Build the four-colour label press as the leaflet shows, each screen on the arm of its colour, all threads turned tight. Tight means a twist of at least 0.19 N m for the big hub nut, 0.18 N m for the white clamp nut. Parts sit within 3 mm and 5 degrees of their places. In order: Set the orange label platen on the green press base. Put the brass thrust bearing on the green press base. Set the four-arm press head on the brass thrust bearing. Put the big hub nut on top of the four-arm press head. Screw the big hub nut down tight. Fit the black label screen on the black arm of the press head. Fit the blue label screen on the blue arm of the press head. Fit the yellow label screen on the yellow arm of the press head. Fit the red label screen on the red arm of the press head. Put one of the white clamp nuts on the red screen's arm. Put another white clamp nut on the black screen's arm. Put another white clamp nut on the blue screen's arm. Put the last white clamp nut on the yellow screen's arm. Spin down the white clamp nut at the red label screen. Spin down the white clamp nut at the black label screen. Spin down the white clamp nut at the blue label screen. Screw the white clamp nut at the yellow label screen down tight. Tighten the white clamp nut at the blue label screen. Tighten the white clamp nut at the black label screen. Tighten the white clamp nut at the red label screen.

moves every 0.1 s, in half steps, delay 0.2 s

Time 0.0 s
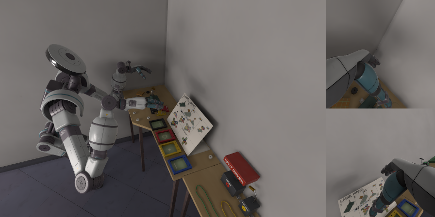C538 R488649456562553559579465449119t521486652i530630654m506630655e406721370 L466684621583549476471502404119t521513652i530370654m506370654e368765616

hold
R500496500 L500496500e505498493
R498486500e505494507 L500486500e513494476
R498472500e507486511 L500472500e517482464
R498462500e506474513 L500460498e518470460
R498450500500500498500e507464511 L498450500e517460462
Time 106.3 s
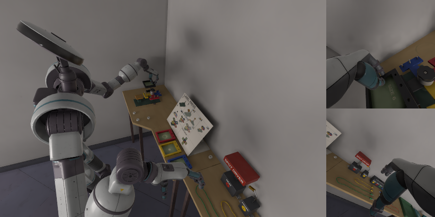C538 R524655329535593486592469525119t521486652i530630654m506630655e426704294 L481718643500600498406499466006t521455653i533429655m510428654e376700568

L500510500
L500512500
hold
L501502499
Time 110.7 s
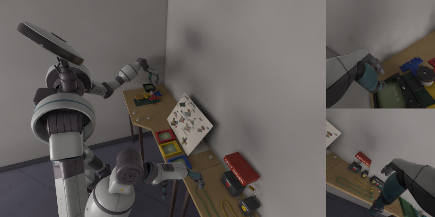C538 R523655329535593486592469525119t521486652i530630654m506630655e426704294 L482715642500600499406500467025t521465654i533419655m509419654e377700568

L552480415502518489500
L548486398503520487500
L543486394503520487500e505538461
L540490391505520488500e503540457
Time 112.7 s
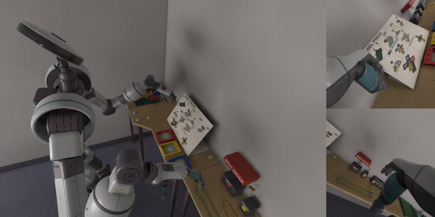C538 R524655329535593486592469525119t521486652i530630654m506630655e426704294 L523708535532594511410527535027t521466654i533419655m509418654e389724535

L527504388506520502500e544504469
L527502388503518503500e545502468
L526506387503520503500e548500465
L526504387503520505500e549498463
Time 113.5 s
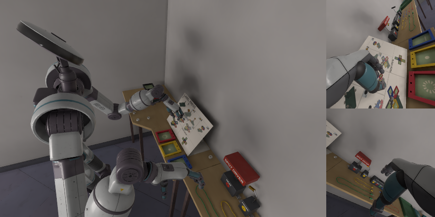C538 R524655329535593486592469525119t521486652i530630654m506630655e426704294 L534710491530595509422519559027t521466654i533419655m509418654e408724521

L525508388500520506500e554468505
L523510387498520506500e556464507
L522510388498520506500e559458512
L519516388496520507500e562456512
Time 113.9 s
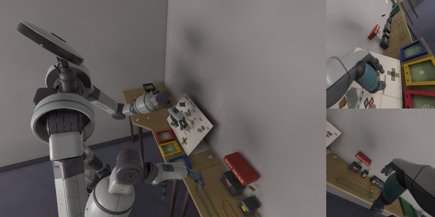C538 R524655329535593486592469525119t521486652i530630654m506630655e426704294 L539712468527596506430515570027t521466654i533419655m509418654e420718521

L519516388496520504500e565446517
L519518388496520504500e561450504
L516520391495520503500e552470471
L512526387493520505500
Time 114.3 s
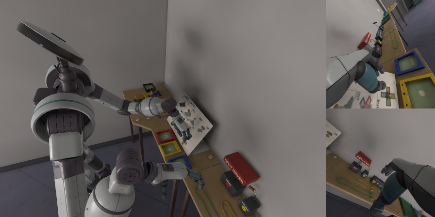C538 R524655329535593486592469525119t521486652i530630654m506630655e426704294 L543715444523597502440513579027t521466654i533419655m509418654e433708523

L508530386495520503500
L504534391496520502500
L497542401497520500500
L487546424497518500500
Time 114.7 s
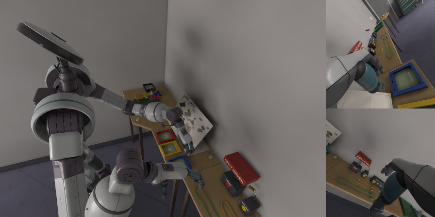C538 R524655329535593486592469525119t521486652i530630654m506630655e426704294 L546722419520598496452513587027t521466654i533419655m509418654e441707511

L483544450497514500500
L486530477
L494512492499502499500
hold
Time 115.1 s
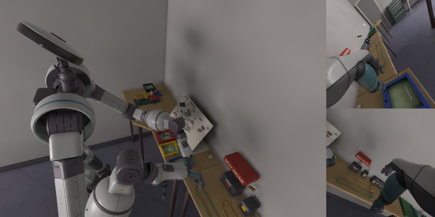C538 R524655329535593486592469525119t521486652i530630654m506630655e426704294 L544730407519598493461514591027t521466654i533419655m509418654e442709504

hold
hold
hold
L500514500505502512500
L500530500510504522500
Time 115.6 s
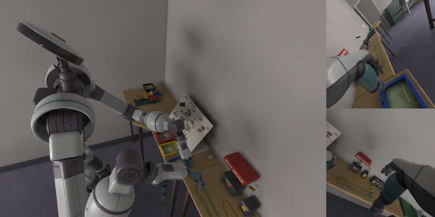C538 R524655329535593486592469525119t521486652i530630654m506630655e426704294 L544730407519598493461515591027t521466654i533419655m509418654e441709504

L501540499511504526500
L500544500511502523500
L500542500506502514500
L500538500502500507500
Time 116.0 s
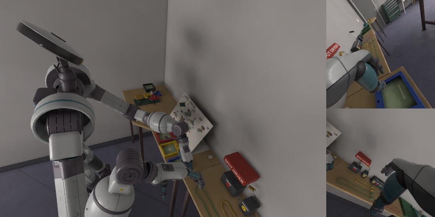C538 R524655329535593486592469525119t521486652i530630654m506630655e426704294 L543738407503600499462502592027t521466654i533419655m509418654e447705500

L497534500500500503500e499502499
L500524500e503496508
L501512501e508490515
L500508500e508490515
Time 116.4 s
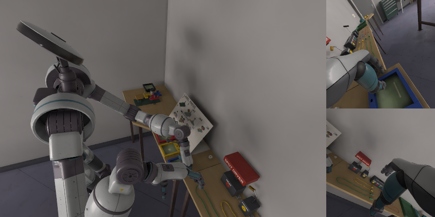C538 R523655329535593486592469525119t521486652i530630654m506630655e426704294 L543744407500600500462500593027t521466654i533419655m509418654e447705499

Le505492510
hold
hold
Lt501495500i500505500m500503500
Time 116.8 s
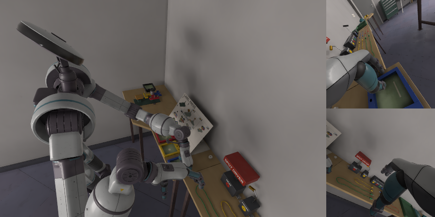C538 R524655329535593486592469525119t521486652i530630654m506630655e426704294 L543745407500600500462500593027t521466654i533419655m509418654e448703501

Lt501493500i500506500m500505500
Li500506500m500505500
Lt500493500i500507500m500505500
Lt500493499i500506499m500505500
